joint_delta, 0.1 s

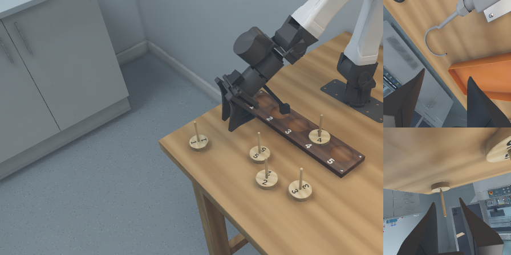R joints -19 -11 143 -5 88 -1, 402 -415 62, 76 -23 -61, 30 96 1, 42. L joints -11 -25 127 45 81 36, 325 301 132, 55 -4 -83, -58 70 -42, 75. Camera 802 170 724, -33 -66 -68, -81 56 -15

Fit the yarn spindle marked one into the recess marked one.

R499511498487498499499
